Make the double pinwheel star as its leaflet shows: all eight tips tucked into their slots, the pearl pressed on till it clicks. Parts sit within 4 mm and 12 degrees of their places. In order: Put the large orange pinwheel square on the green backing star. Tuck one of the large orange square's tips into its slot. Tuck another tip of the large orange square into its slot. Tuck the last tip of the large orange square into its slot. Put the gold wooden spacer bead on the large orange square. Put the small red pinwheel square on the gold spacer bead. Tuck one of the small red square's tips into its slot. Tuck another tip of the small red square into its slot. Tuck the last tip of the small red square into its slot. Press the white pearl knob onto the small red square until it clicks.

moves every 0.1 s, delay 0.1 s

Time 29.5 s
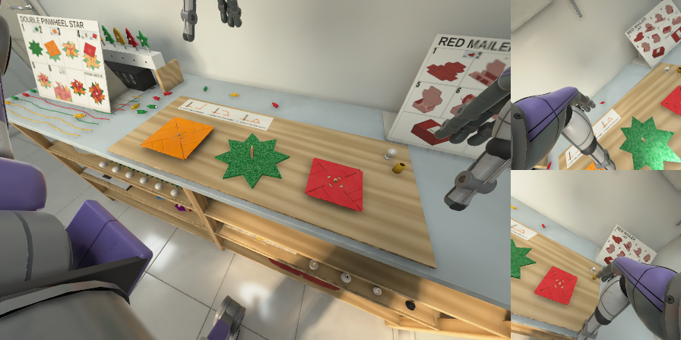C550 R556534285500600500555500584096t515488623i521606624m504606625r487607622e604497222 L483516346500600500446500416096t515512623i521394624m504394625r487393622e409511314 E533550

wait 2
R500501500e500499500 L500501500e499498499
Re501497500 Le497496498
Re501494500 Le496494497
R500501500e501493499 Le495493497
Re501492499 Le494491496
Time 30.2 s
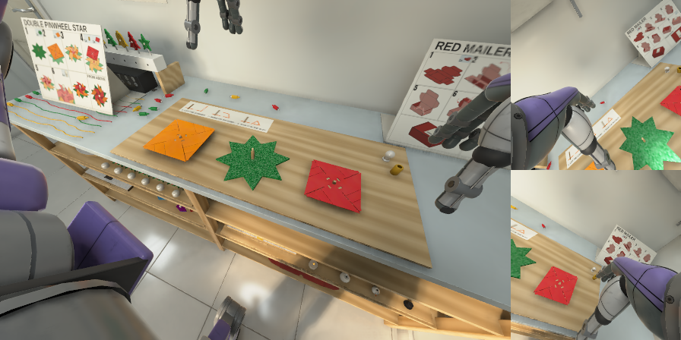C550 R556538285500600500554500584096t515488623i521606624m504606625r487607622e605499222 L483519347500600500446500416096t515512623i521394624m504394625r487393622e408513314 E533550

Re501491499 Le493489495
Re501490500 L500501500e493488495
Re501490500 Le493488495
Re501488500 Le493486494
Re500489499 Le493486494
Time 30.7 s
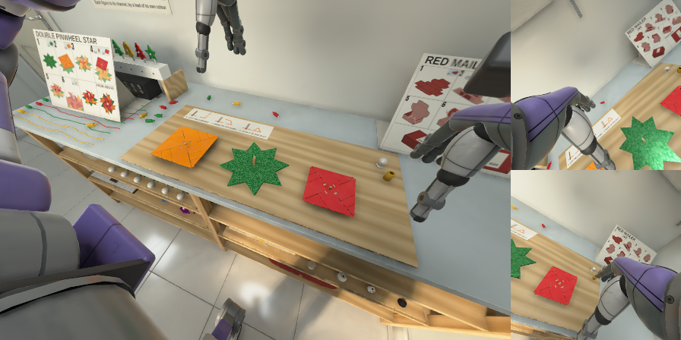C550 R557548287500600500554500584096t515488623i521606624m504606625r487607622e607503224 L484529348500600500446500416096t515512623i521394624m504394625r487393622e406517313 E533550

Re500490499 Le494487495
Re500491500 Le495488496
Re500489500 Le495485495
R500500500e500489499 Le495486495
R500500500e499492499 L500500500e496489496
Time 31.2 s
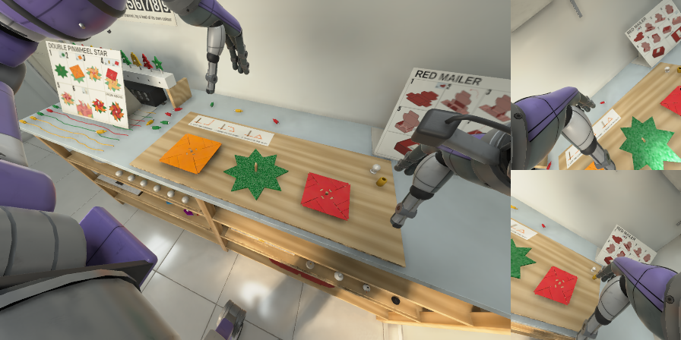C550 R559559289500600500555500584096t515488623i521606624m504606625r487607622e608508226 L486540351500600500446500416096t515512623i521394624m504394625r487393622e404520313 E533550

Re500495499 Le498492497
R500498500e500496499 L500498500e498494498
Re500497500 L500498500e499497499
hold
hold
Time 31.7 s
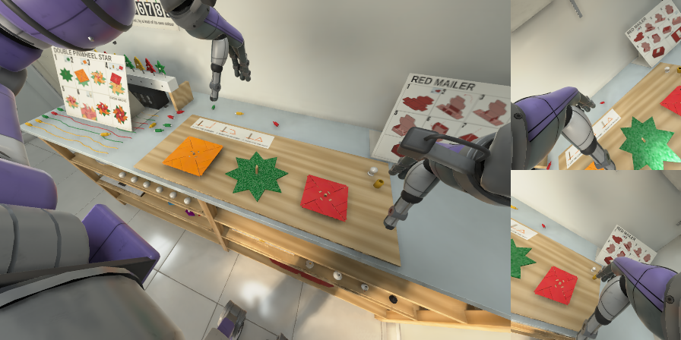C550 R559562290500600500555500584096t515488623i521606624m504606625r487607622e609509227 L486543352500600500446500416096t515512623i521394624m504394625r487393622e404520312 E533550

hold
hold
B500501501
B501505503
B503511506
B504517510
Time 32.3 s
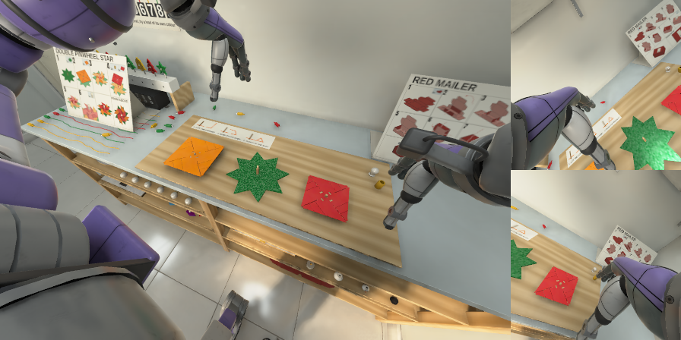C550 R559562291500600500554500584096t515488623i521606624m504606625r487607622e609509226 L486543352500600500446500416096t515512623i521394624m504394625r487393622e404520313 E533550

B506523513
B507528516
B507532518
B508534520
B508536522
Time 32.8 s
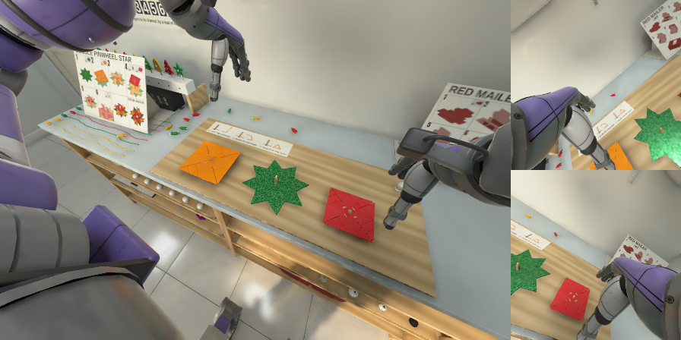C550 R559562290500600500554500584096t515488623i521606624m504606625r487607622e610509224 L486543352500600500446500416096t515512623i521394624m504394625r487393622e406520312 E533550

B508536521
B508535520
B508532519
B507528517
B506524514
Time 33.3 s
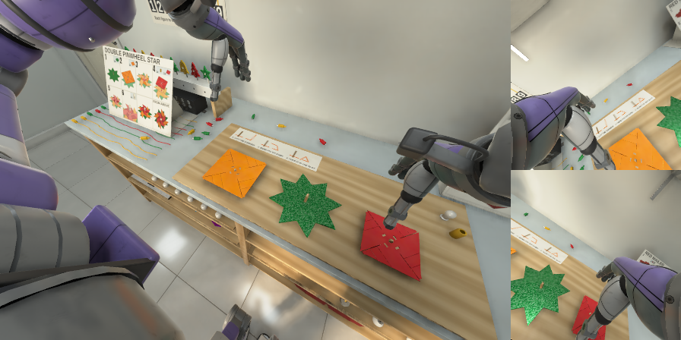C550 R559562290500600500555500584096t515488623i521606624m504606625r487607622e610509224 L486543352500600500446500416096t515512623i521394624m504394625r487393622e406520312 E533550

B504519511
B503512507
B501506504
hold
hold
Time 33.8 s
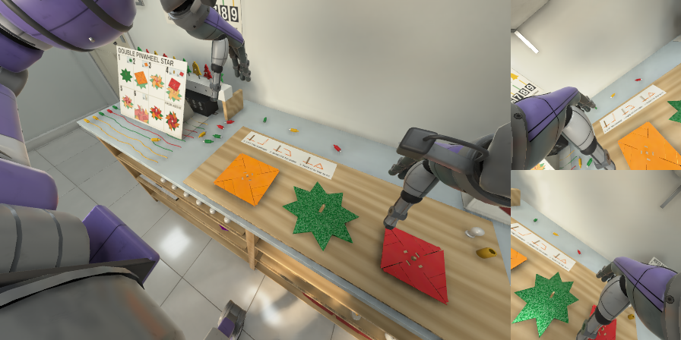C550 R559562290500600500555500584096t515488623i521606624m504606625r487607622e609509226 L486543352500600500446500416096t515512623i521394624m504394625r487393622e404520312 E533550

hold
hold
hold
E488496
E461489
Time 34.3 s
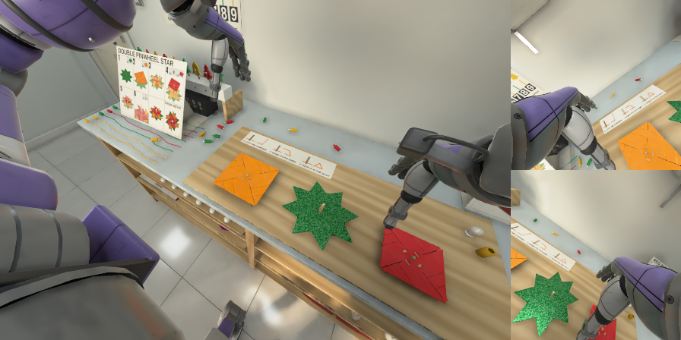C550 R559562290500600500554500584096t515488623i521606624m504606625r487607622e609509227 L486543352500600500446500416096t515512623i521394624m504394625r487393622e404520312 E533550

E428479
E402471
E394469
E408473
E439482
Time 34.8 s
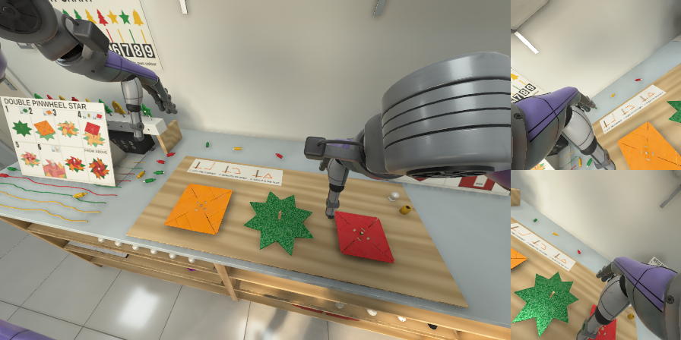C543 R531564308500600500517500599096t515488623i521606624m504606625r487607622e602511269 L440545335500600500484500401096t515512623i521394624m504394625r487393622e380522266 E509544

hold
hold
hold
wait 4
Lr500501500
Li501500500m501500500r500518501
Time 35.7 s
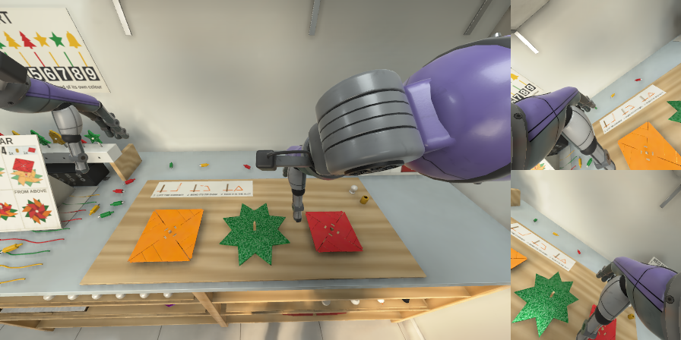C541 R519565312500600500501500600096t515488623i521606624m504606625r487607622e595512284 L424546324500600500499500400096t515512623i521394624m504394625r487393622e376523246 E500541

Li502500500r501548490
Lm502500500r502563461
Li502500500r502545449
Lr502518456
Lr501502479
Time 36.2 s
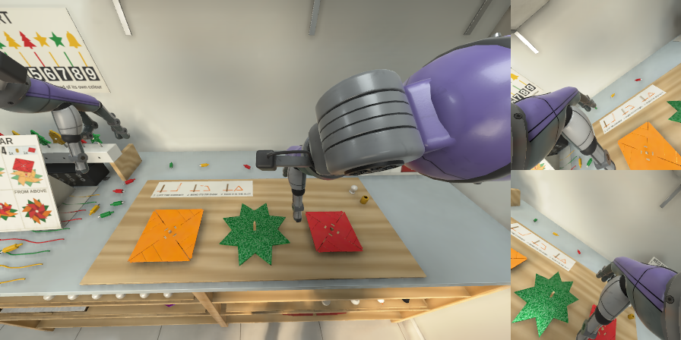C541 R519565312500600500501500600096t515488623i521606624m504606625r487607622e595512284 L424546324500600500499500400096t515512623i523395624m506394625r489459579e376523246 E500541

hold
hold
Rr500499500 Lr500500499
Ri501500500m501500500r500482501
Ri502500500r501452490
Rm502500500r502437461
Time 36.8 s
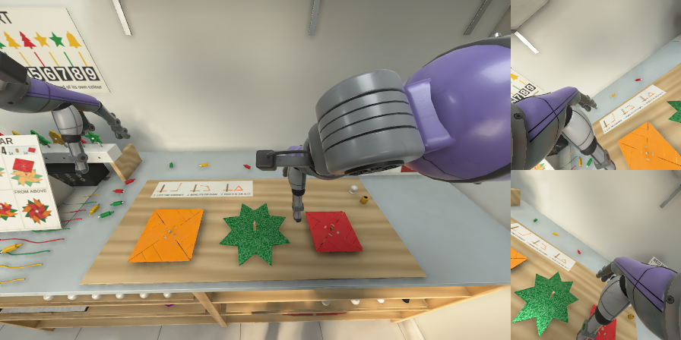C541 R519565312500600500501500600096t515488623i522605624m504606625r487596623e595512284 L424546324500600500499500400096t515512623i524395624m506394625r490460566e376523246 E500541

Ri502500500r502455449
hold
Rr501498480
Rr500500492
Rr500500495
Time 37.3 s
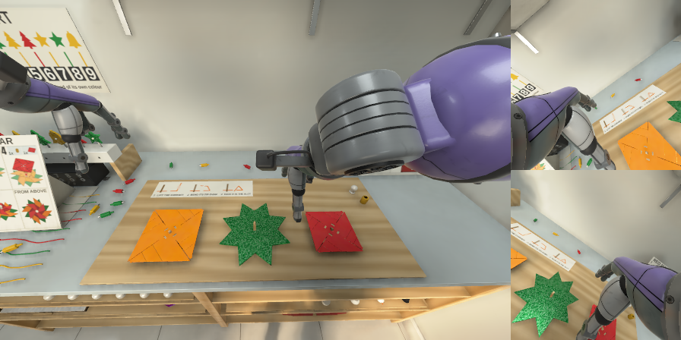C541 R519565312500600500501500600096t515488623i524605624m506606625r490540569e595512284 L424546324500600500499500400096t515512623i524395624m506394625r490460566e376523246 E500541

L500501501
L500504503501499501500
L499509505501498502500
L499514508502497503500
L499518511503496503500e501507507
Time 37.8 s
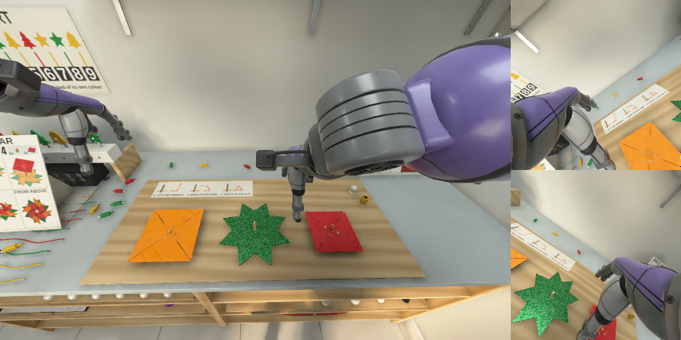C541 R519565312500600500501500600096t515488623i524605624m506606625r490540566e595512284 L424549325498600501501501400096t515512623i524395624m506394625r490460566e376523247 E500541

Re500500500 L499522513504496504500e501511508
Re500499500 L500525514505496504500e502513508
L502528514506497504500e502513507
L504531513507497504500e503516508
L506532512508497504500e503518508
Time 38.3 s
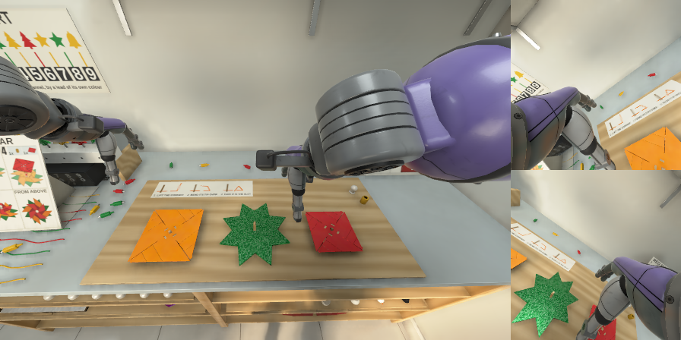C541 R519565312500600500501500600096t515488623i524605624m506606625r490540566e595512284 L424562333491599509508510401096t515512623i524395624m506394625r490460566e377528251 E500541

L508533511509498503500e503520506
L511532508509499501500e503522504
L512531505509500500500e503522502
L514529502509501499500e503523500
L514525499509501499500e502521498
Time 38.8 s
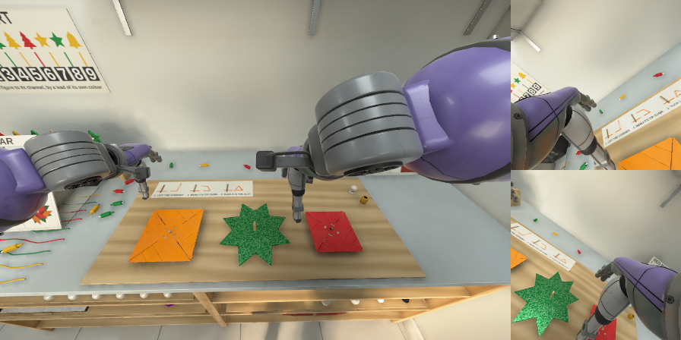C541 R519565312500600500501500600096t515488623i524605624m506606625r490540566e595512284 L429579338488596525510526404096t515512623i524395624m506394625r490460566e379540254 E500541

L514524497508501498500e502522496
L514521496508501497500e502520495
L513518495507502497500e502517494
L511514494505502497500e502514494
L509511494504501497500e502512495
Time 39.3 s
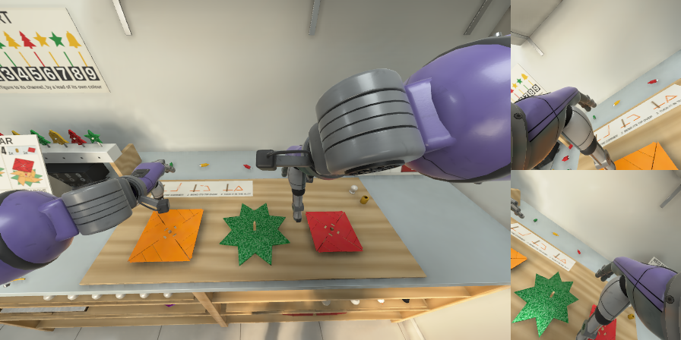C541 R519565312500600500501500600096t515488623i524605624m506606625r490540566e595512284 L437590336493592538509538408096t515512623i524395624m506394625r490460566e380550252 E500541

L507508496504501498500e502509496
L505505497
L502502499
hold
hold
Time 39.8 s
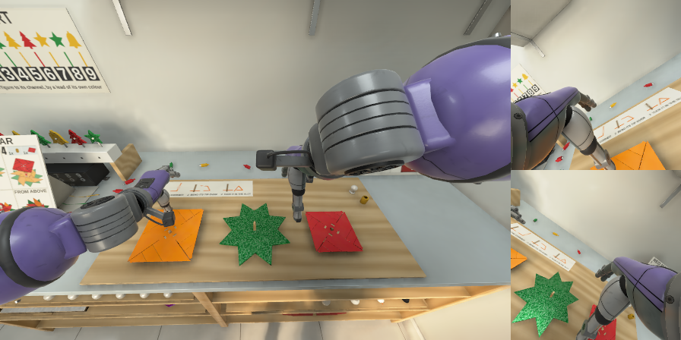C541 R519565312500600500501500600096t515488623i524605624m506606625r490540566e595512284 L440593335495591542509542410096t515512623i524395624m506394625r490460566e380554250 E500541

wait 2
R499501499499500501500
R497503497497500502500
R495506494494501504500
R492508490491501506500
R488510486488501509500
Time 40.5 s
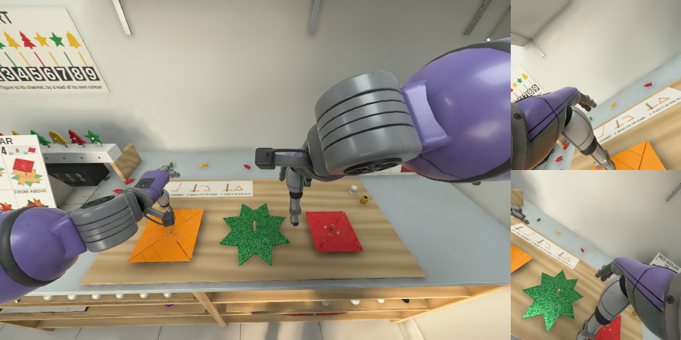C541 R517567310496600494501506600096t515488623i524605624m506606625r490540566e595513285 L439593335495591542509542410096t515512623i524395624m506394625r490460566e380554250 E500541

R485511482485502511500
R482511479481503513500e502521503
R479509476478503516500
R476506473476505518500
R474501471473507520500e505526499
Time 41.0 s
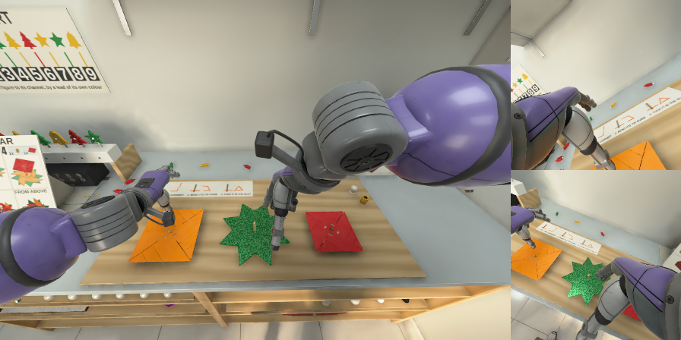C541 R507572298472589463501538592096t515488623i524605624m506606625r490540566e596522286 L439593335495591542509542410096t515512623i524395624m506394625r490460566e380554250 E500541

R472495470469508522500e505531498 L500500499
R472487473466510524500e504533496
R472478477463512525500e505533494
R474470485461514526500e506534491
R478463494458517527500e506536488
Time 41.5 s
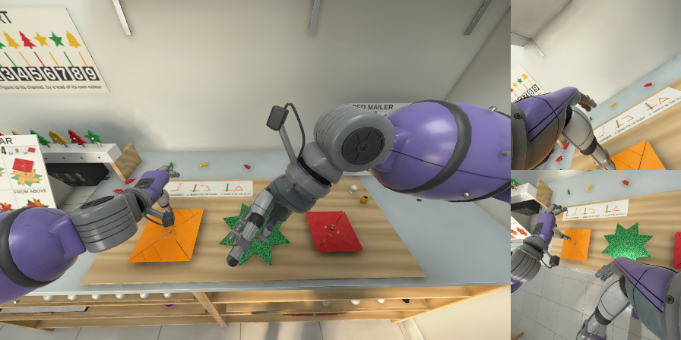C541 R490563282434535433488582555096t515488623i524605624m506606625r490540566e598537285 L439592335495591542509542410096t515512623i524395624m506394625r490460566e380554250 E500541

R484458507455519527500e507536485
R492456521453521527500e507536482
R502458536450522527500
R513465551448524527500
R525475565446525527500
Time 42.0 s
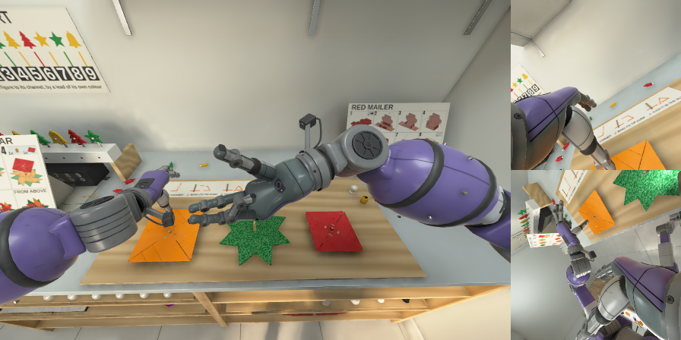C541 R485538293418451470452587489096t515488623i524605624m506606625r490540566e601555277 L439592335495591542509542410096t515512623i524395624m506394625r490460566e380554250 E500541

R538490574444526526500
R550509578444526525500
R561529578442527525500
R570550572441527525500e507522462
R576567561442526524500e507517462
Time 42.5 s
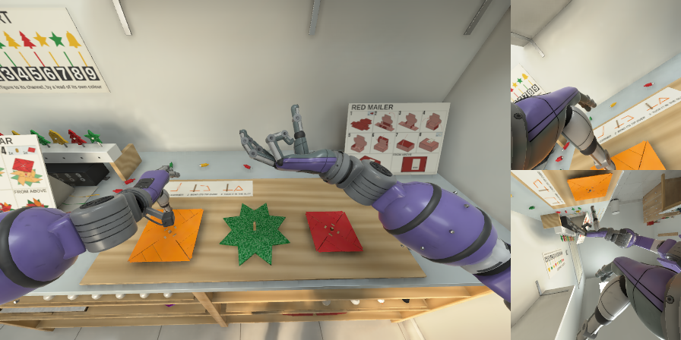C541 R511540336457441569410522463096t515488623i524605624m506606625r490540566e604571260 L439592335496591542509542410096t515512623i524395624m506394625r490460566e380554250 E500541

R572568545450526522500e503517465
R555549528465524515500
R533529514478519506500
R519522505481513501500e488519487
R515531500475506501500e494511490
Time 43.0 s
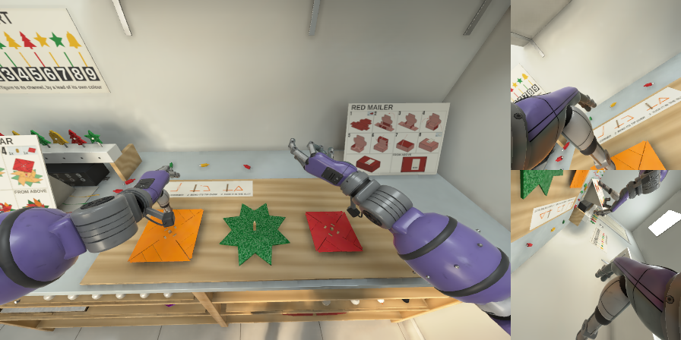C541 R542568355503496600402481502096t515488623i524605624m506606625r490540566e605579246 L439593335495591542509542410096t515512623i524395624m506394625r490460566e380554250 E500541

R513542495468500504500e504498495
R513547490464499507500e510489498
R511545485463498508500e512486499
R509539479464497509500e512485500
R508531475467496508500e512485500
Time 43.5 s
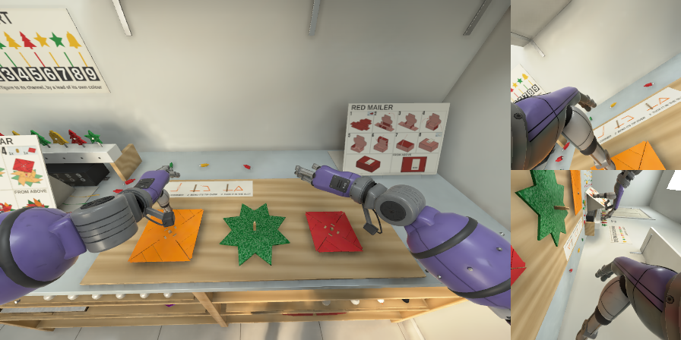C541 R548592349500553585404477514096t515488623i524605624m506606625r490540566e607578243 L439593335495591542509542410096t515512623i524395624m506394625r490460566e380554250 E500541

R506523472469496508500
R505517471472496508500
R504511470474496508500
R503506471476495508500
R502502474479495507500e507488500
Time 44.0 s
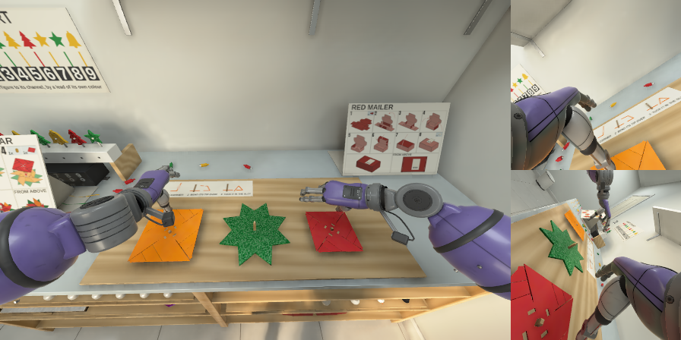C541 R550603332484587546406472520096t515488623i524605624m506606625r490540566e613571242 L439592335495591542509542410096t515512623i524395624m506394625r490460566e380554250 E500541

R502499476481496507500e506488500
R502496479484496506500e505491499
R501495481487496505500e504493500
R501495484489497505500e503494501
R501495488492498504500
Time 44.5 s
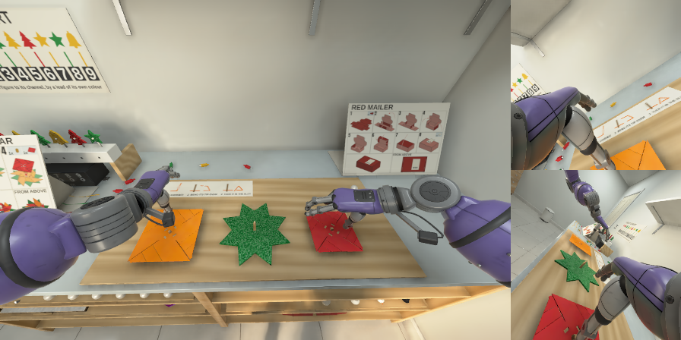C541 R550602319471594517408468522096t515488623i524605624m506606625r490540566e616565241 L439593335495591542509542410096t515512623i524395624m506394625r490460566e380554250 E500541

R501496491494498503500
R500498494496499502500
R500499498
R500500500499500500500
R500500500
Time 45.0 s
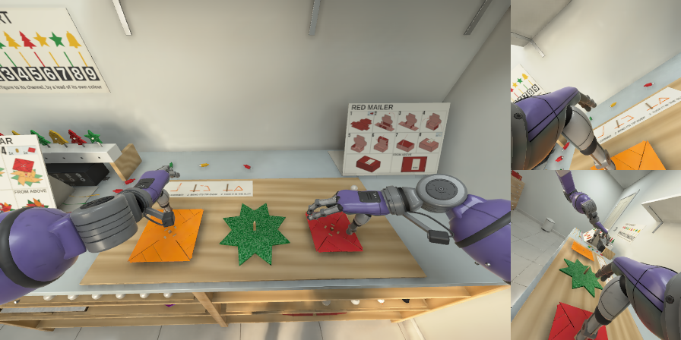C541 R550601315467594509409466523096t515488623i524605624m506606625r490540566e617564241 L439593335495591542509542410096t515512623i524395624m506394625r490460566e380554250 E500541

R500500500
hold
L501503494503500500500t500495501i500509501m500506500
L504508483508500500500t500489501i500514501m500511500
L507513470514500501500t500489501i500514500m500512500
L509517459518499502500t500487500i500511500m500512500
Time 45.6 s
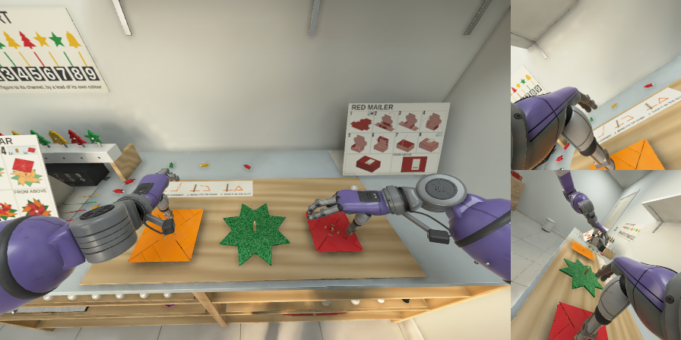C541 R551601315467594509409466523096t515488623i524605624m506606625r490540566e616564241 L440594332495588547509547412091t515507624i524403626m506399625r490460566e380555247 E500541

L511520453521499502500t500488500i500512500m500512500
L512521452522500502500t500488500i500513500m500512500
L511522453520500502500t500487500i500512500m500512500e509527479
L510523454518500502500t500489500i500512500m500512500e511526482
L508522459514500501500t500490500i500511500m500512500
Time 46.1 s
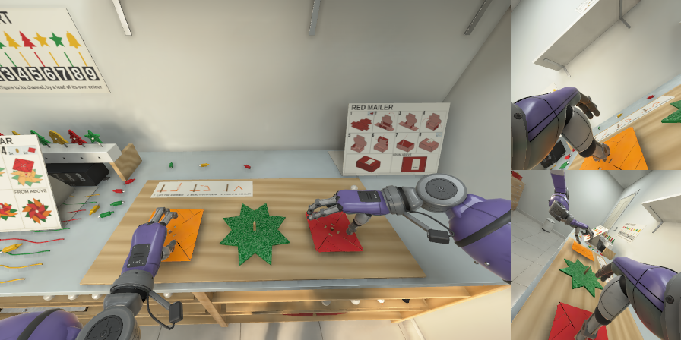C541 R551601315467594509409466523096t515488623i524605624m506606625r490540566e616564241 L445603309492566574507575434053t515488624i524423625m506418625r490460566e382566235 E500541

L505520469508500501500t500491500i500505500m500512500
L502516481t500491500i500504500m500505500
L501509491t500497500m500504500
Lt500496500
L500501499t500497499i500502499m500503499
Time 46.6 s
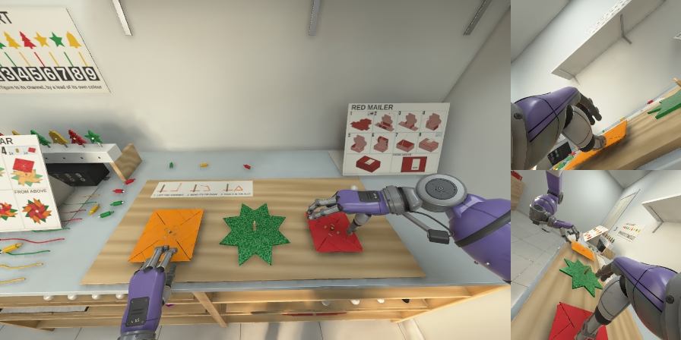C541 R551601315467594509409466523096t515488623i524605624m506606625r490540566e616564241 L447611295491555583506583445027t515475624i524433625m506432625r490460566e386574229 E500541

Lt501490498i499506499m500506498r500500498
Lt500499500i500499500m501500500r500500501
Li500498501m500498501r500500501
Rt503514502 Lm500497501r500500501
Rt504522503 Li500499500
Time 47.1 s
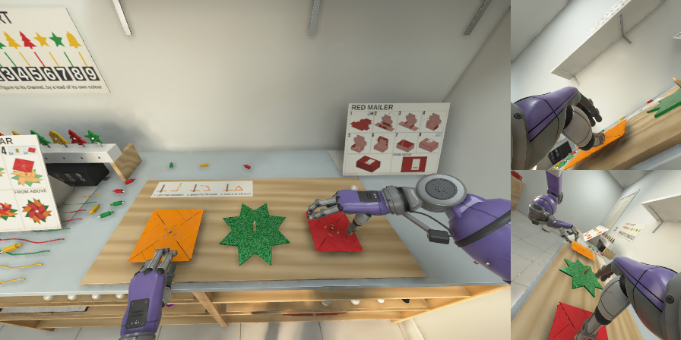C541 R551601315467594509409466523096t515488623i524605624m506606625r490540566e616564241 L447612295491556583506583445021t515471624i524435625m507435625r490460566e386574229 E500541

Rt504537503
Rt504542497
Rt505544490
Rt506542482
Rt505537476
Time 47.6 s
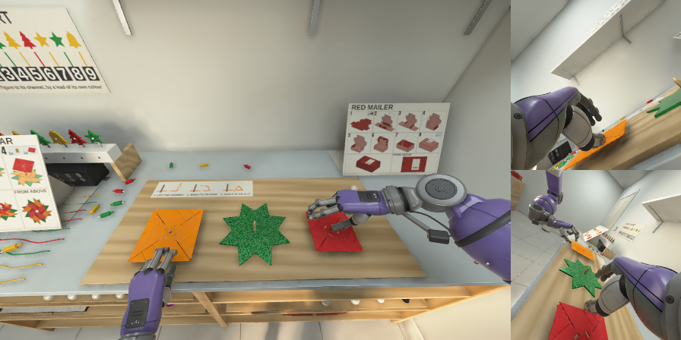C541 R551601315467594509409466523053t521538623i524605624m506606625r490540566e616564241 L447612295491556583506583445024t515472624i524434625m506434625r490460566e386574229 E500541

Rt504528478
hold
hold
hold
L500513503
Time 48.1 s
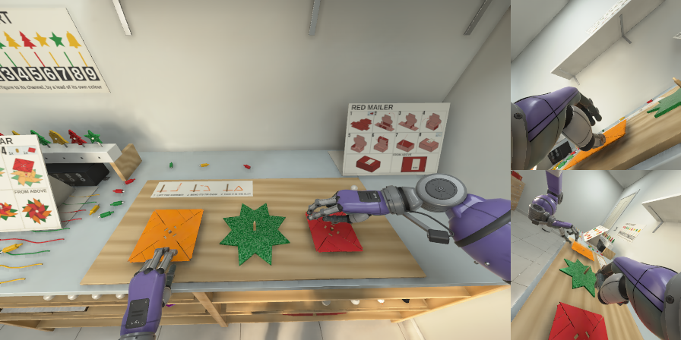C541 R551601315467594509409466523013t527578597i524605624m506606625r490540566e616564241 L447612295491556583506583445024t515472624i524434625m506434625r490460566e386574229 E500541

L499524506
L499519510
L498507513
L498501515
L498500516
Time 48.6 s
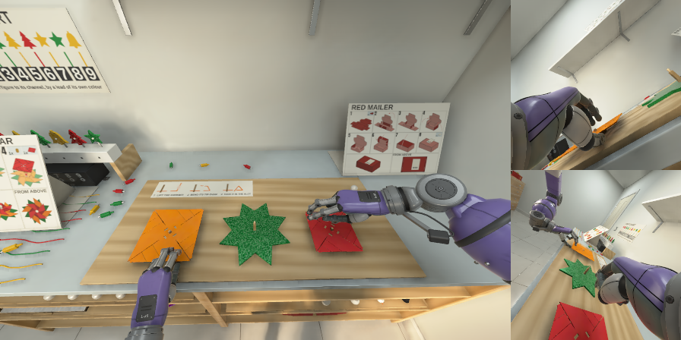C541 R551601316467594509409466523012t527578596i524605624m506606625r490540566e616564241 L447618299491555583506583445023t515471624i524434625m506434625r490460566e388577230 E500541

L499500512t500502500
L499500508
Lt500503501
hold
hold
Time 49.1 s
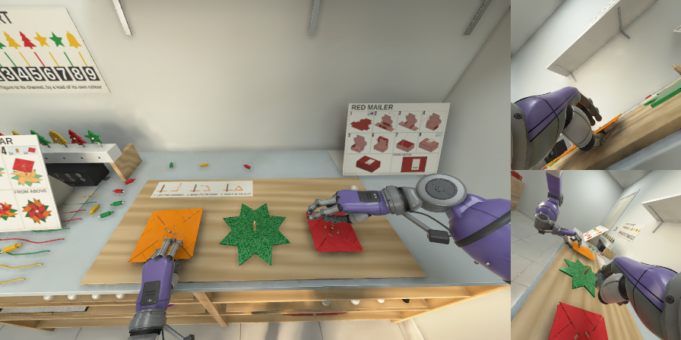C541 R551601316467594509409466523012t527578596i524605624m506606625r490540566e616564241 L446618304491556583506583445023t515472624i524434625m506434625r490460566e388577232 E500541

L500501499505500500500t500496500i500504500m500505500
L501501497510500501500t500495500
L501501497512500502500i500504500m500505500e508510502
L500500497513500501500t500495500i500505500m500505500
L500499497513500501500t500496500m500505500
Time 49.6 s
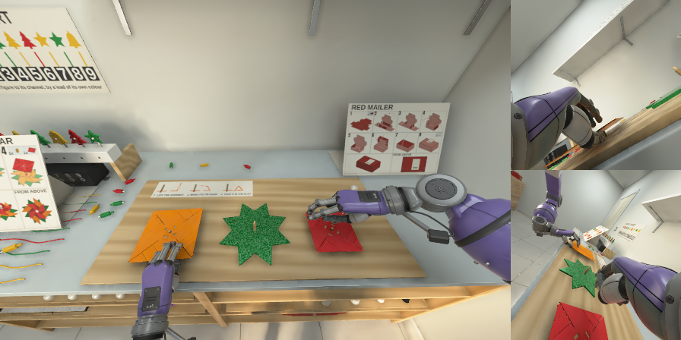C541 R551601315467594509409466523012t527578596i524605624m506606625r490540566e616564241 L446618303491546588505589454015t515468624i524438625m506438625r490460566e390579232 E500541

L501500497512500501500t500495500i500505500m500505500
L500500497512500502500t500495500i500505500m500505500
L500500497512500501500t500495500i500505500m500505500
L500500498512500501500t500495500i500505500m500505500
L501500498511500501500t500498500i500503500m500501500
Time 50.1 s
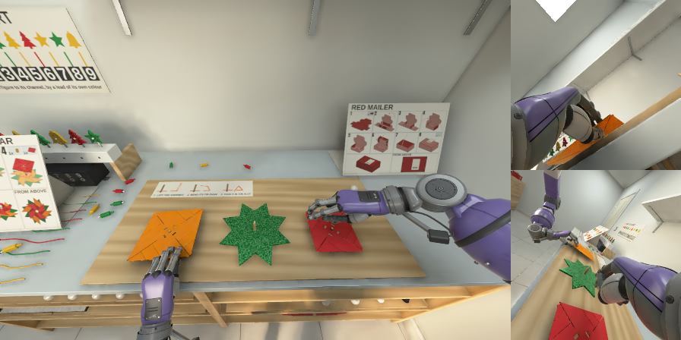C541 R551601316467594509409466523012t527578596i524605624m506606625r490540566e616564241 L446617302490525596503597476001t515461625i524445626m506446626r490460566e395585232 E500541

L501496499507500501500t500493497i499503499m500503498r500500499
L500491500t501486494i498505497m499505496r500500497
L500483500t502482492i498507496m499507495
L501477499t502484493r500500497
L507472499500505500500t502484494i499508497m500508496r500500497
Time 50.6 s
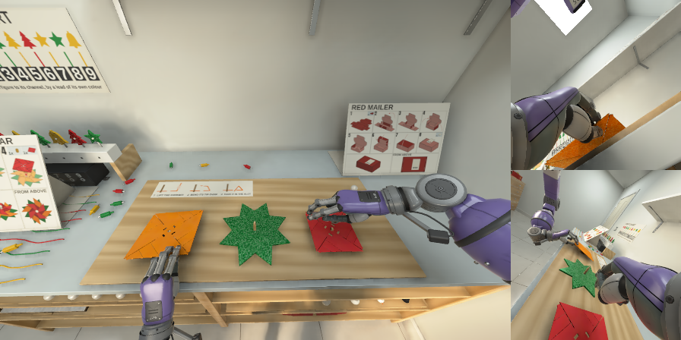C541 R551601315467594509409466523012t527578596i524605624m506606625r490540566e617564241 L447613302490514599502599486000t515459624i523446625m506447625r490460564e395585232 E500541

L513471500500511501500t502485494
L518479501500515502500i498508497r500500497
L521490501500517501500r500500497e491487509
L522496502500518501500
L522498502499518501500r500499497
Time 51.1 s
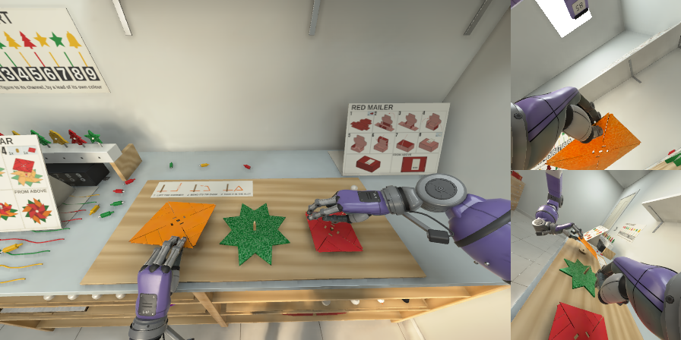C541 R551601316467594509409466523012t527578596i524605624m506606625r490540566e616564241 L455601302509515599498599485000t515459624i524446625m507447625r490460559e389578234 E500541

L522499501499518502500
L521499501500518502500
L521499502500518501500r500499499
L522499502499518501500
L525498502499518502500
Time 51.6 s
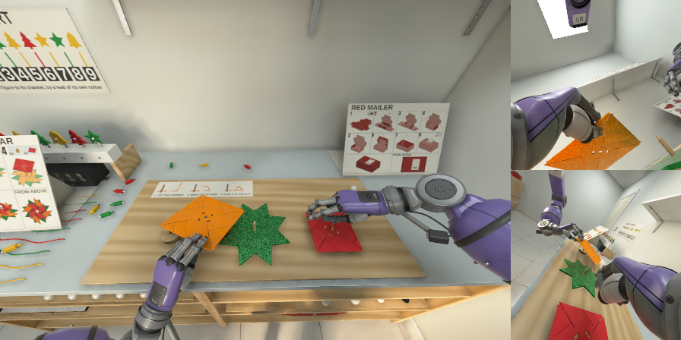C541 R551601316467594509409466523012t527578596i524605624m506606625r490540566e616564241 L468601302540516590490599487000t515459624i523446625m507447625r490458556e387575239 E500541

L528499503499517502500
L536501503499515501500
L542502503499512500500
L538503502
L529503501500502501500
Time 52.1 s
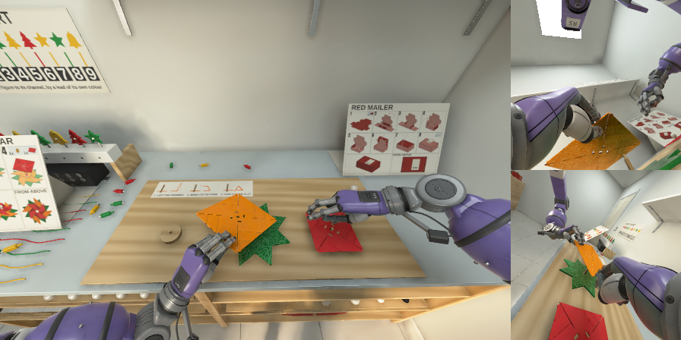C541 R551601316467594509409466523012t527578596i524605624m506606625r490540566e616564241 L486601303563518576485598489000t515459624i523446625m507447625r490458556e391577246 E500541

L517502500
L508501500
hold
L500500500
L500500500
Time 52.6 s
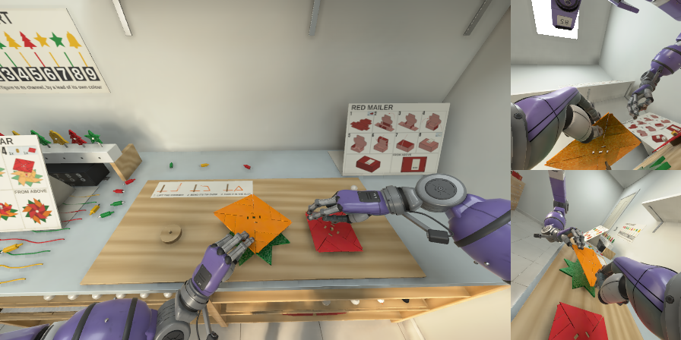C541 R551601316467594509409466523012t527578596i524605624m506606625r490540566e616564241 L494602303564519574484598489000t515459624i523446625m507447625r490458556e396582248 E500541

hold
L500501500
L500505500500501500500
L500509499
L500509500
L500506500
L500506500500501500500
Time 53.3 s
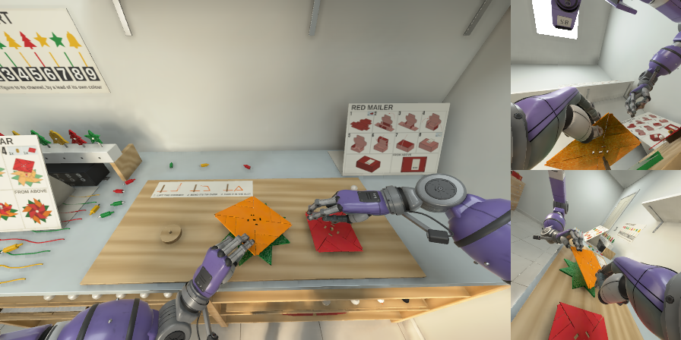C541 R551601316467594509409466523012t527578596i524605624m506606625r490540566e616564241 L494605303565519574484598489000t515459624i523446625m507447625r490458556e397583248 E500541

L500507499
L500508499
L500509500
L500510500
L500510500
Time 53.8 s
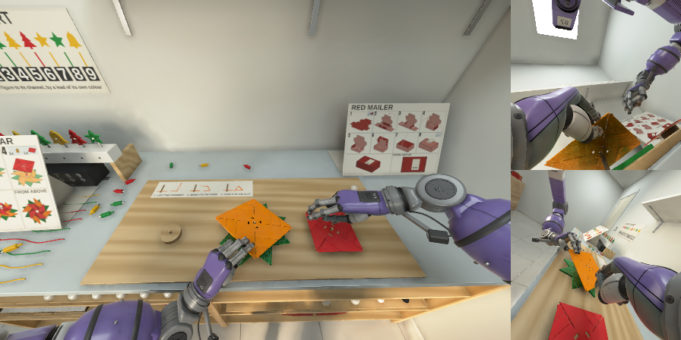C541 R551601316467594509409466523012t527578596i524605624m506606625r490540566e616564241 L494609303565519573484598489000t515459624i523446625m507447625r490458556e399584248 E500541

L500510500
L500509500
L500506500
hold
hold
